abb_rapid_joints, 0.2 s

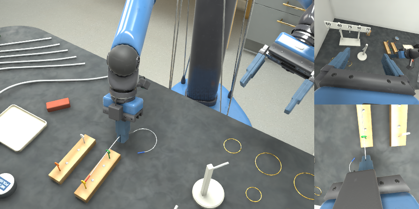R joints 1 14 64 0 -57 16, 585 -226 41, 35 -1 -93, -28 -96 -10, 1. L joints -1 0 107 35 -58 144, 587 100 273, 70 -50 -51, -54 -84 7, 94. Torso joints 831. Camera 1045 -53 734, -64 -11 -76, -16 99 0
T_ROB_R: MoveAbsJ [1.1,13.8,64.3,-0.1,-57.3,16.0], vmax, fine, tool0;
T_ROB_R: g_MoveTo 0.7;
T_ROB_L: MoveAbsJ [-0.7,-0.3,106.9,35.2,-57.7,144.5], vmax, fine, tool0;
T_ROB_L: g_MoveTo 94.0;
Set_torso [830.9];

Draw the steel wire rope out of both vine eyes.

T_ROB_R: MoveAbsJ [0.0,8.6,72.0,0.1,-60.3,16.6], vmax, fine, tool0;
T_ROB_R: g_MoveTo 0.0;
